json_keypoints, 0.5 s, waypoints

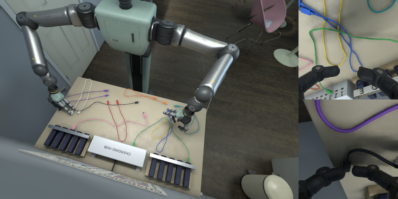R 534 -396 10, 43 5 -90, 1 100 7, 9, tips 0 -14 128, 23 99 133, 0 13 130, -23 102 129. L 464 440 137, 20 -15 -97, 63 78 0, 25, tips 0 23 129, 23 -103 129, 0 -20 131, -23 -103 129. Base. Camera 768 305 966, -46 -8 -89, -26 96 5
{"right": {"points": [482.9, -402.6, 118.2, 534.2, -410.6, 9.1, 534.6, -381.9, 11.0], "thumb": [0.0, -13.6, 128.3], "index": [23.0, 98.6, 132.7], "middle": [0.0, 12.8, 130.3], "ring": [-23.0, 102.3, 129.3]}, "left": {"points": [440.6, 458.4, 253.6, 478.5, 457.4, 137.6, 450.0, 422.4, 137.3], "thumb": [0.0, 22.6, 128.9], "index": [23.0, -102.6, 129.2], "middle": [0.0, -20.2, 130.9], "ring": [-23.0, -102.6, 128.9]}, "base": [0.0, 0.0, 0.000]}

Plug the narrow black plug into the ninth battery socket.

{"right": {"points": [482.2, -404.9, 112.9, 533.5, -415.3, 3.5, 533.7, -381.5, 5.7], "thumb": [0.0, -18.5, 133.3], "index": [23.0, 103.3, 128.0], "middle": [0.0, 12.8, 130.7], "ring": [-23.0, 103.0, 128.7]}, "left": {"points": [440.5, 458.1, 254.0, 478.5, 457.1, 137.9, 449.9, 422.0, 137.7], "thumb": [0.0, 22.5, 128.9], "index": [23.0, -102.8, 129.1], "middle": [0.0, -20.3, 130.8], "ring": [-23.0, -103.0, 128.5]}, "base": [0.1, -0.2, 0.000]}
